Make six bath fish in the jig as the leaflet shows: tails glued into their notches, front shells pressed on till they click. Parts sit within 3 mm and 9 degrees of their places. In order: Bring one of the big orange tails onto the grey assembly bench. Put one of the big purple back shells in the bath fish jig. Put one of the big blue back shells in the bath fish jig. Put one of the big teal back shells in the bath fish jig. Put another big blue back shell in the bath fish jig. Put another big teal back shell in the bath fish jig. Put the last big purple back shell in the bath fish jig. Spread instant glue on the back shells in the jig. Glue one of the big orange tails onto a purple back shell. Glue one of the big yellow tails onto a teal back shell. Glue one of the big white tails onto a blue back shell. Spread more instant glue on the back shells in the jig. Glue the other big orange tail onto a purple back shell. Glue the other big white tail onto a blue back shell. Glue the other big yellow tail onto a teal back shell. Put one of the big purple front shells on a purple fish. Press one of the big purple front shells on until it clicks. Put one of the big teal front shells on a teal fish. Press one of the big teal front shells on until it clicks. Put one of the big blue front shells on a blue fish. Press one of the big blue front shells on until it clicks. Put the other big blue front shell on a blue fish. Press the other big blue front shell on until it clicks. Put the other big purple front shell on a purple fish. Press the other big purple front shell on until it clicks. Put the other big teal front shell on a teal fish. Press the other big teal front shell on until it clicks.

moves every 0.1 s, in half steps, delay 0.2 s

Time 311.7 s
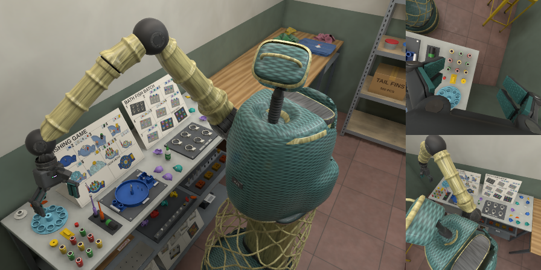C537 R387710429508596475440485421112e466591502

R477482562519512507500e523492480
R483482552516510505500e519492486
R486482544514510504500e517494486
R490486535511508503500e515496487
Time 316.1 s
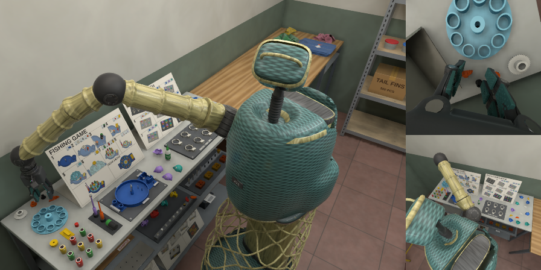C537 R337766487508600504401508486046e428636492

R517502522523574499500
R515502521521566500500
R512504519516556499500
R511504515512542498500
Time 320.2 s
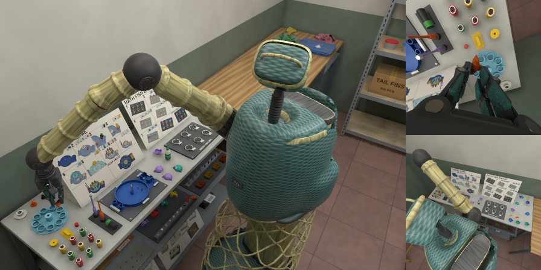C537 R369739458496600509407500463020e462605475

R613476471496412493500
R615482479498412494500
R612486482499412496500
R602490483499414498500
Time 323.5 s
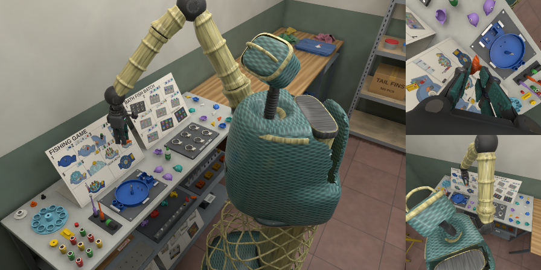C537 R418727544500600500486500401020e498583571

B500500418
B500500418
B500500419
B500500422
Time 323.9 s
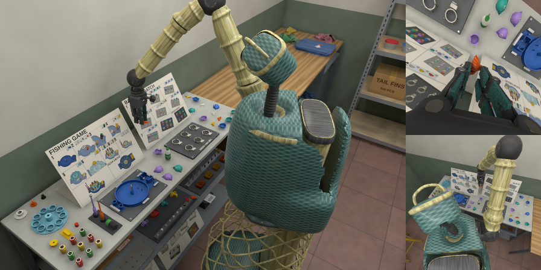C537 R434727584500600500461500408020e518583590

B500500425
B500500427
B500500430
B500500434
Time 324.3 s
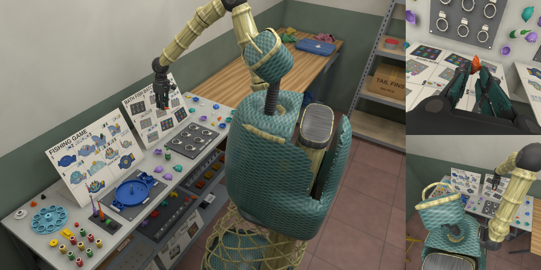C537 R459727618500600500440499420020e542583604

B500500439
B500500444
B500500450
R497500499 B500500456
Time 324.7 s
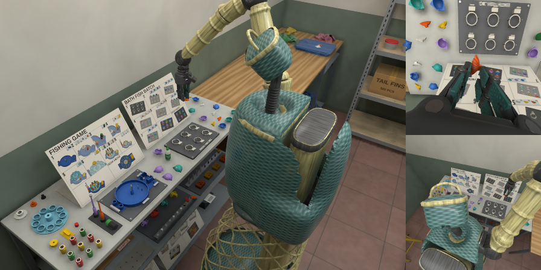C537 R486727641500600500425499434020e564583610

B500500461
B500500467
B500500475
B500500482
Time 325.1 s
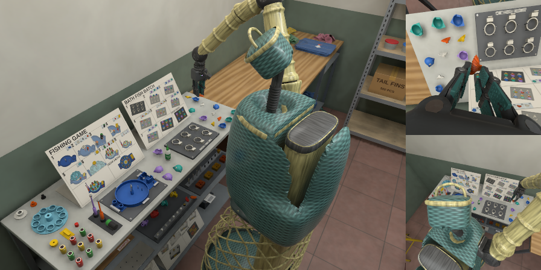C537 R505727653500600500417500444020e580583612

R497500497 B500500488
hold
hold
hold
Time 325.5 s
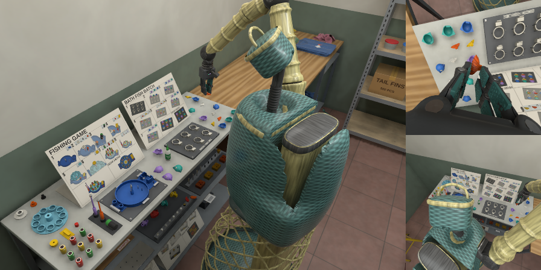C537 R516727658500600500413500450020e586583612

Re509502510 B500500500
Re528510529
Re542516541
Re548520546
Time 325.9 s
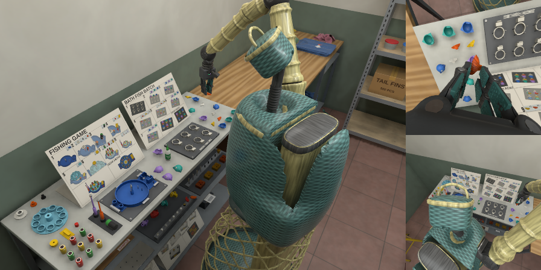C537 R516727658500600500413500451020e587584612

Re548522548
Re547526550
Re547530550
Re547532550
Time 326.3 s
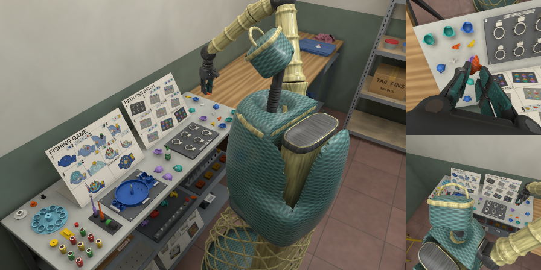C537 R516727658500600500413500450020e597588622

Re548536552
Re546540553
Re545544551
Re545548551
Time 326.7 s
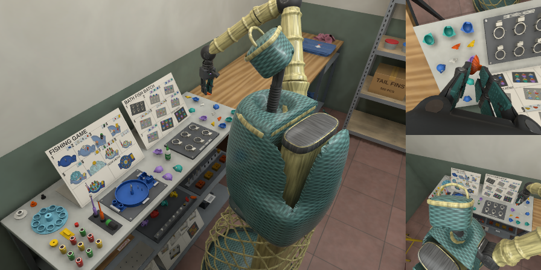C537 R516727658500600500413500450020e607595633

Re543552551
Re541554550
Re539558551
Re536560548
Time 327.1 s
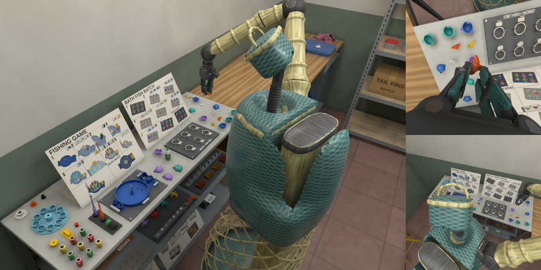C537 R516727658500600500413500450020e617605644

Re533564546
Re533566544
Re528566542
R501502497e525566538
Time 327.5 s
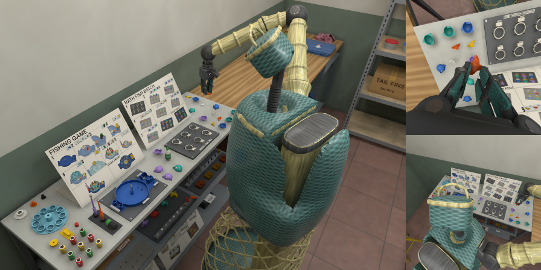C537 R516727658500600500413500450020e625618655

Re521566535
R500500500e519568534
Re516568531
Re515568529
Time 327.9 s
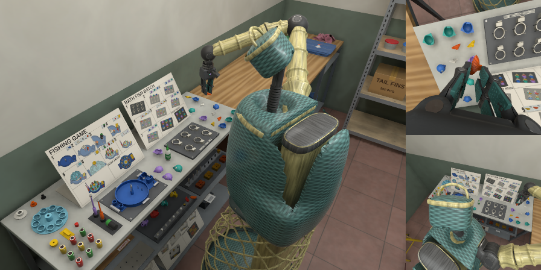C537 R516727658500600500413500450020e631633664

Re512564526
hold
Re502514506
hold
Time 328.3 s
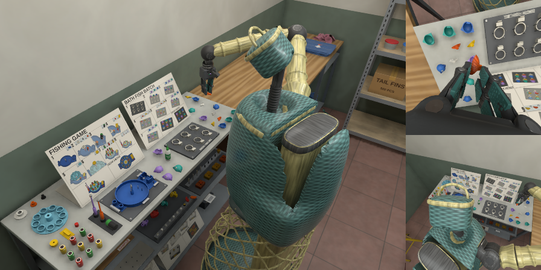C537 R516727658500600500413500450020e635647670

hold
hold
R497514511500502500500
R491528526502506499500
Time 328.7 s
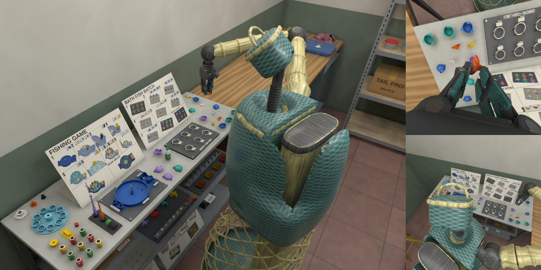C537 R516727658499600500413500450020e635649671

R485548545507510502500
R480562558513514507500e484522509
R477574568517518507500e481528512
R476586572521522508500e473528513
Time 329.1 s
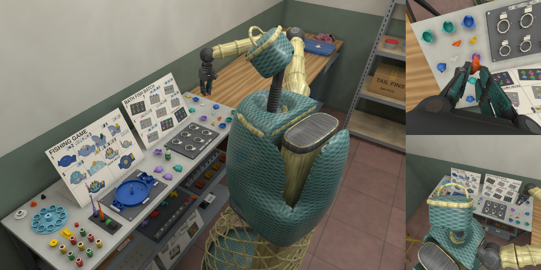C537 R514733664499600502411500454020e632651672

R477594568523524507500e466528513
R481598554521522508500e464532513
R488588535519516507500e470528511
R493574519514512504500e473522508
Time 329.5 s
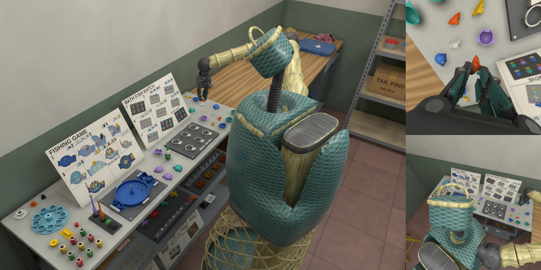C537 R510749678496599514406501467020e626657674

R496554508508508504500e481520506
R497536503505504503500e491516505
R500530500
R501530497
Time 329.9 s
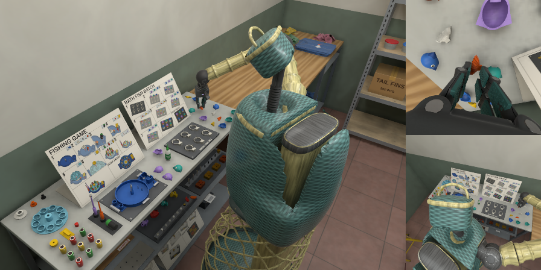C537 R508769685495597526402500479020e620663676

R499524498
R499518498500500500519
hold
R500502500
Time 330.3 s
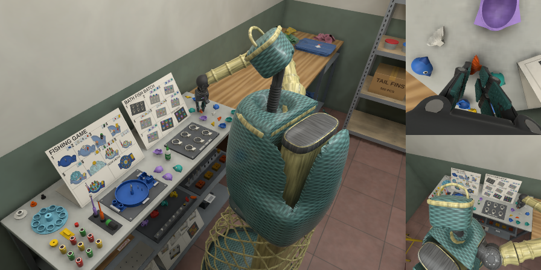C537 R508775685495596527402500479020e618665677

hold
hold
hold
R500490500
R499476498
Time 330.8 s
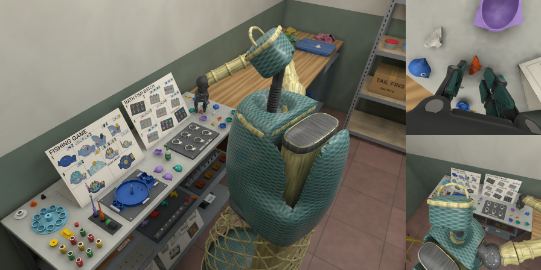C537 R508776685494596526402500479040e618666677

R501456489497496499500e518488497
R506444473493490498531
R516450436479478494500
R521464406469466489500e526492496
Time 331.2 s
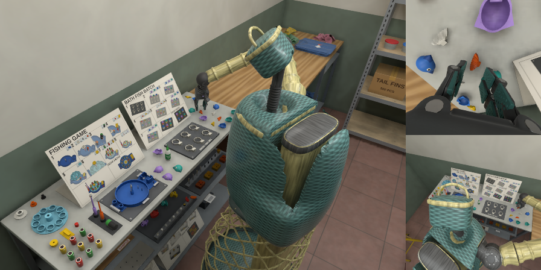C537 R508769683494597525403500477040e620664677

R521488406471466488500e515502500
R518510423476474491500e503510503
R511516448486482494500e497510503
R507514469492490496500e494508502
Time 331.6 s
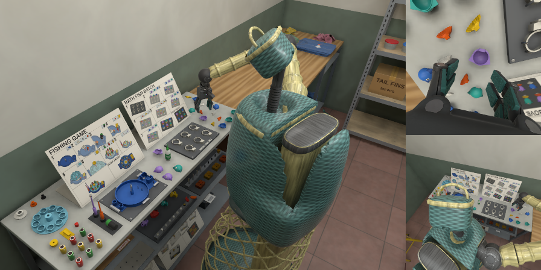C537 R513764665498600506410501456071e625662676

R505508482495496497500
hold
hold
hold
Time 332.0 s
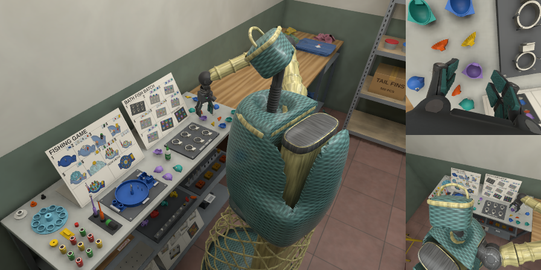C537 R514766659500600500413500450071e624663676

hold
R497516499
R495530497500498500500
R497534497
R499528498
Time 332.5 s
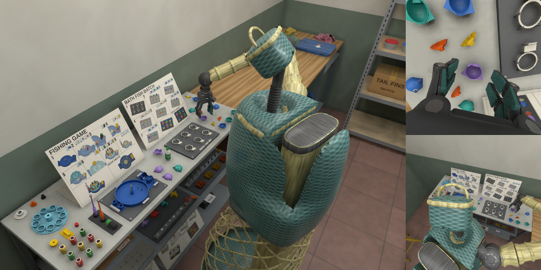C537 R514769659500600500413500450071e624664676

R500520500
R500512500e499512503
R500506500
hold
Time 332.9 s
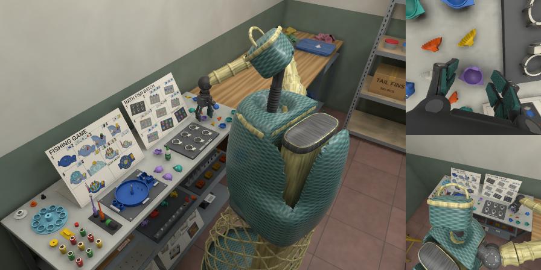C537 R514774659500600500414500449071e621666677

hold
R499498498500500500481
hold
hold
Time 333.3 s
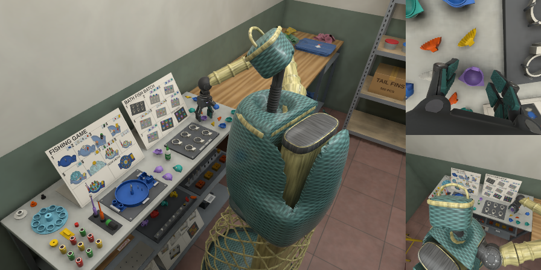C537 R514775659500600500414500449071e622667677

hold
hold
R500500500500500500493
hold
hold
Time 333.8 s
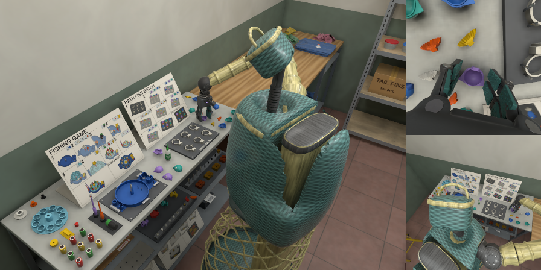C537 R514775659500600500414500449057e622667677

R499500498
hold
hold
R499502498
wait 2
R500490500
R499476498
R495458491500498500500
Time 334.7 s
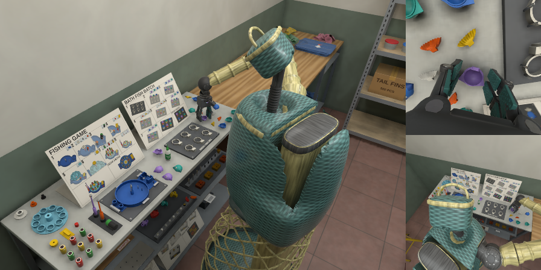C537 R514775659500600500414500449057e621667677

R487446479500496500500e496478495
R469444453500490500500e471474494
R453452429499484498500e444470494
R440470414501480497500e420474493
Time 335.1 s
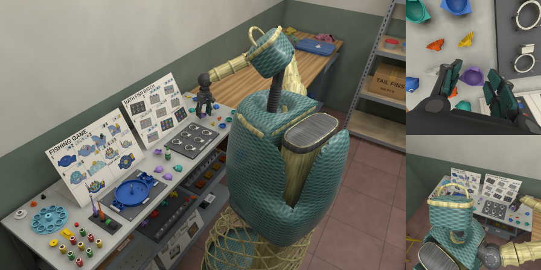C537 R512766657500600500415500448057e622663676

R437488404500478500500e412480492
R436496403498478501500e407486489
R437498404498478501500e406492487
R437500404499478503500e405496484
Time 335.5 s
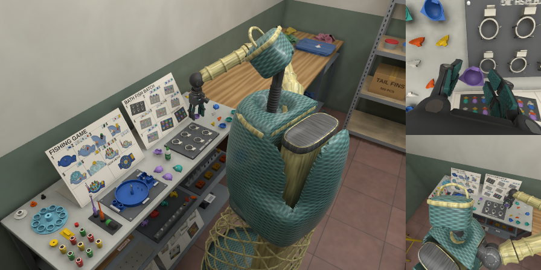C537 R500760639501600500423501436057e606657675

R437502404501480502500e404496480
R439504406500480500500e402500476
R440508410498480501500e405502471
R449512424498484501500e418506473
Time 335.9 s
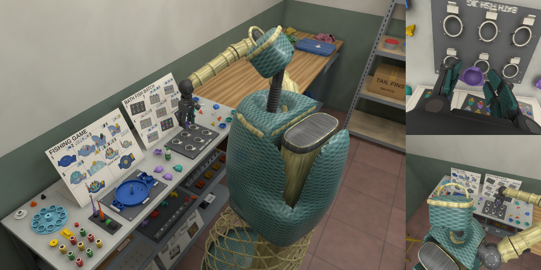C537 R486759618501600500435501424057e584655671

R463518440498490501500e437512480
R475516462499494503500e460510487
R487512477501496502500e477508493
R495506489
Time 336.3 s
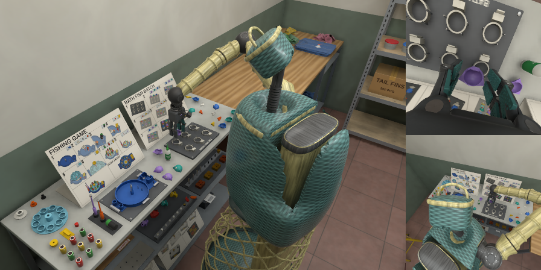C537 R476762602501600500444501417057e565656665

hold
hold
R500498500
hold
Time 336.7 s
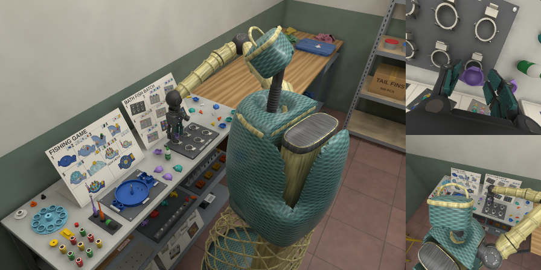C537 R473764597500600500446500416057e561658664

hold
hold
R501500502
hold
hold
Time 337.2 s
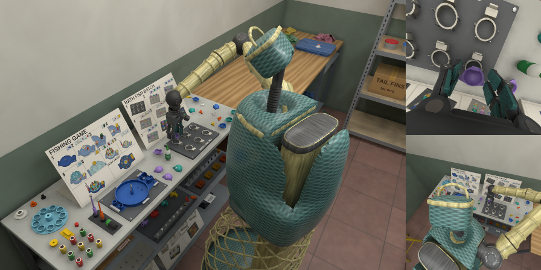C537 R473764597500600500446500416057e561657664

hold
R503506497
R508512493
R506520494
R501524497
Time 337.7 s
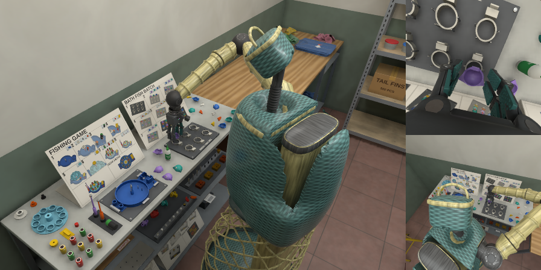C537 R474764597500600500446500416057e561658664

R500524500
R500520500
R500514500e497516503
R499508498500500500511e499512504
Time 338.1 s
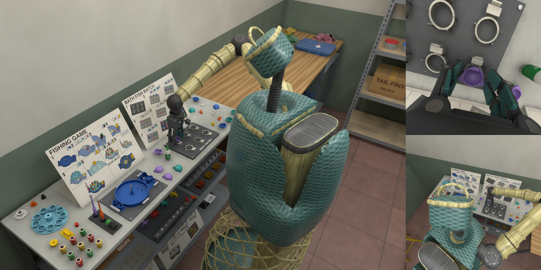C537 R475769597501600500446500416057e560659664

hold
hold
R500500500
R500500500
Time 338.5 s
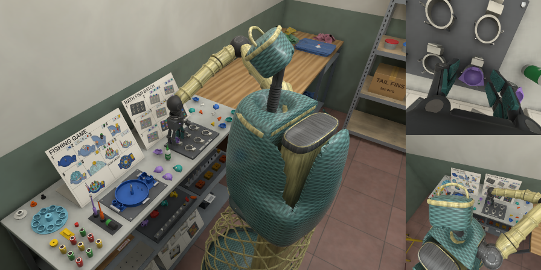C537 R475772597501600500446500416068e559661664

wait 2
R500488500
R503476501
R516466510500502500500
R536464522500504500503e551480516
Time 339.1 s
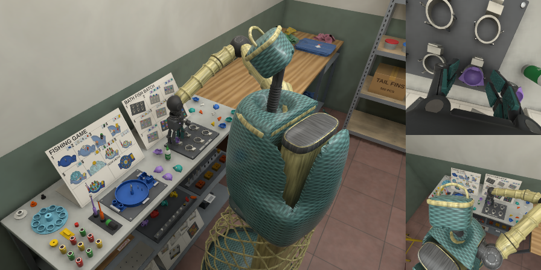C537 R475771597500600500446500416068e560661664

R566468542500506500503e584484528
R589476556500510500500e609486533
R597486562500514500500e619490532
R599494563499514498500e624496528
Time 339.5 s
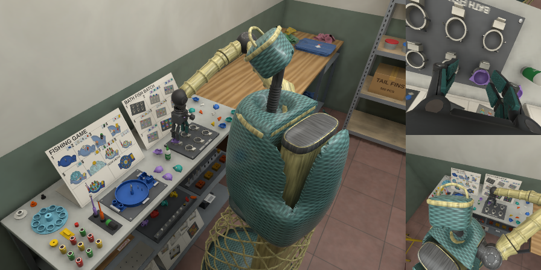C537 R483763602500600500443500418071e571656667

R602500565499514498500e629502523
R602500565499516498500e631508518
R602500565499516498500e633512511
R602500565501514497500e635516504
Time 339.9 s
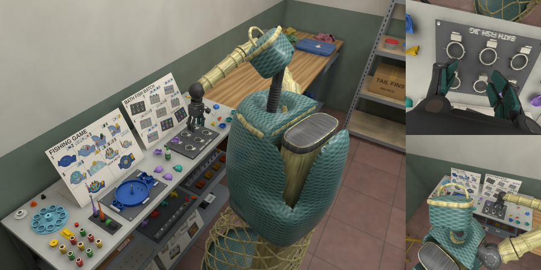C537 R502761614500600500436500423071e599655674

R601504563501514497500e637524497
R596508560500514500500e631530489
R582516550499510498500e607528488
R563518541501508497500e578526488
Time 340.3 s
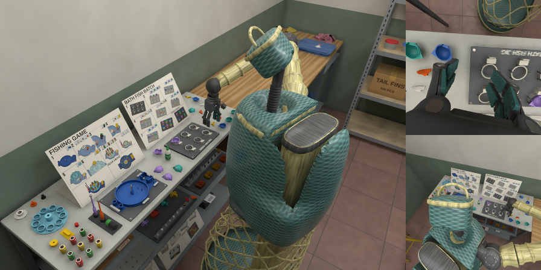C537 R527762631500600500427499432071e630659675

R540518527e548522491
R523514514501502497500
R510506505
hold
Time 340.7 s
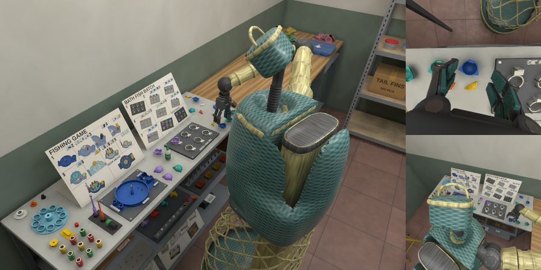C537 R541765640500600499423499437071e650666672

R500500500
hold
R500502500
R499516498
R501530496
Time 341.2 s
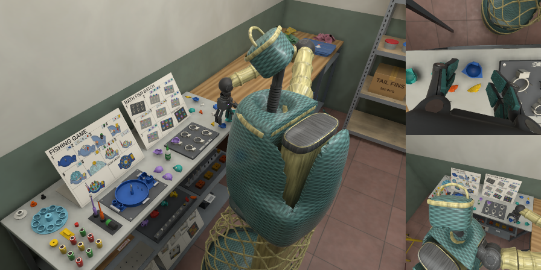C537 R543766641500600500423500437071e651666672

R501534497
R500530500
R499520498
R499512498
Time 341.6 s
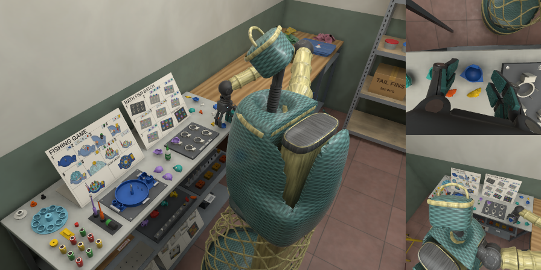C537 R543771640501600500422500437071e649667673

R499506498
hold
hold
R500498500500500500481
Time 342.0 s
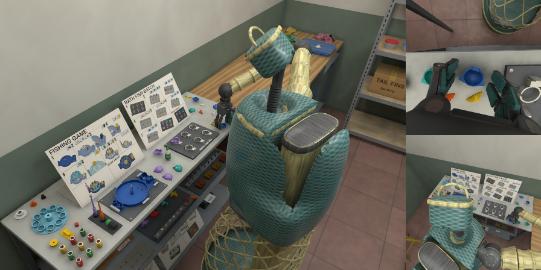C537 R543775640500600500423500437071e648668673

hold
hold
hold
hold
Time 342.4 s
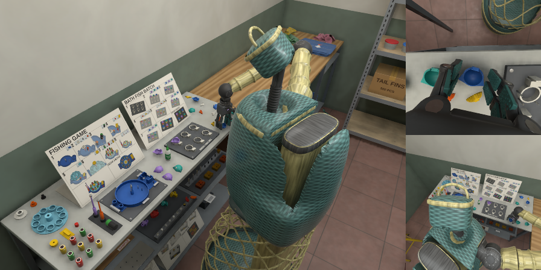C537 R543775640500600500423500437057e648668673

R499500498500500500493
hold
hold
R498488501e508504500
R498476501
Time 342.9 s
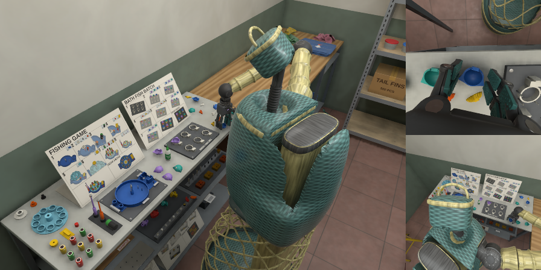C537 R543775640500600500423500437057e648668673

R491460499
R478448496500496500500
R446444489500488500500
R416450486500482500500e415460510
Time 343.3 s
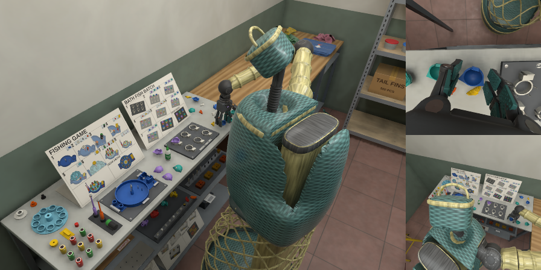C537 R542768640500600500423500437057e649667673

R397470484500478500500e388468512
R392488483500478500500e380476510
R392500483500480500500e378486506
R394508483501480502500e385496502
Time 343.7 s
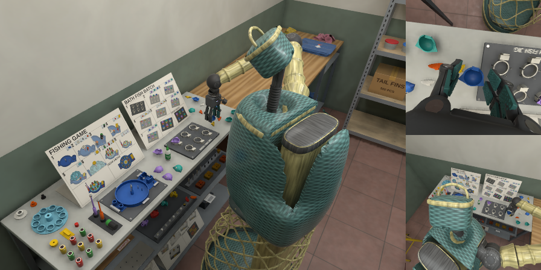C537 R523760637501600500433500426057e632659674

R410514486501484502500e406504500
R432518490501488502500
R456516495499492503500
R474512498499496503500
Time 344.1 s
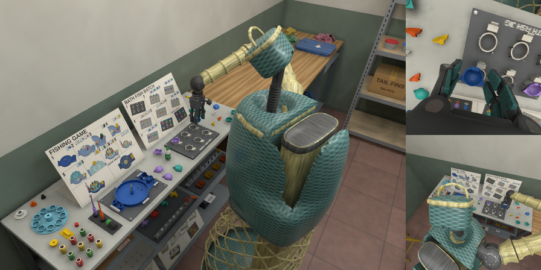C537 R502761634502600500443501418057e607657675

R489506497
R497502499
hold
hold
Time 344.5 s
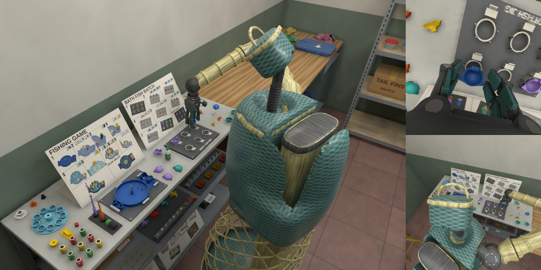C537 R497764633500600499446500416057e599658675

hold
R503516497502498499500
R507530496
R505532496e497520505
R501524497
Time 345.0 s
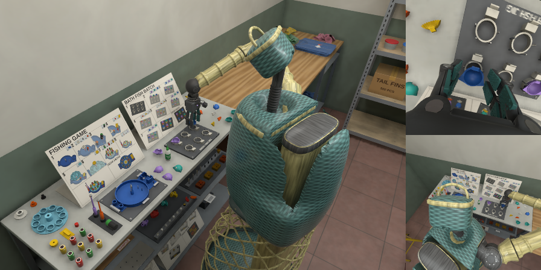C537 R497766633501600500446500416057e599659675

R500518500
R500510500501500502511
hold
R500502500500500500500
